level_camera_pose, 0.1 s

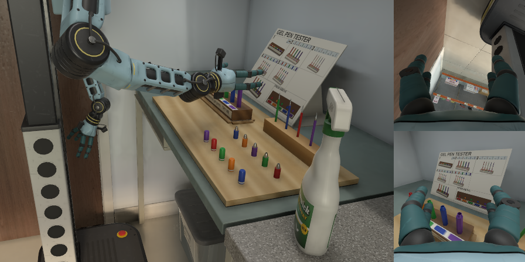R 147 246 1020, 66 0 75, 75 0 -66, 112, tips 19 -65 131, 19 63 131, -19 63 131, -19 -63 131. L -499 680 1343, -51 86 -8, 55 25 -79, 112, tips 19 66 131, 19 -66 131, -19 -66 131, -19 66 131. Base. Camera 1323, 2 40 92, 100 -5 0
R537562505566500575575500434112t500500500i500500500m500500500r500500500 L375670586449586492555525421112t500500500i500500500m500500500r500500500 B500500500

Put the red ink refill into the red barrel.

Rt500499500i500503499m500503499r500497499 L375670586449586491555525421112
